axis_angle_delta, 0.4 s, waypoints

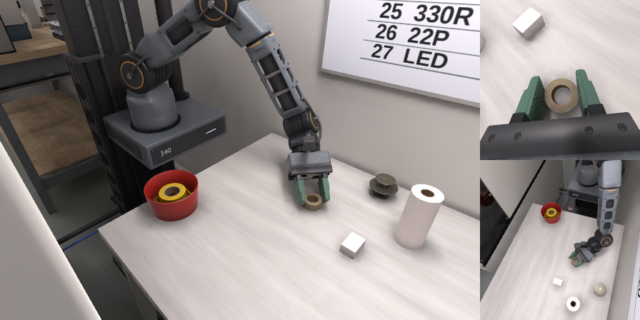R 604 77 29, 62 -53 -58, -65 -76 0, 42. Camera 861 -391 483, -60 57 -56, 70 71 -3

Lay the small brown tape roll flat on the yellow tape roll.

position: -2.8 -2.6 4.0; rotation: 0.00 -0.01 -1.00 6.5; gripper: 3.9
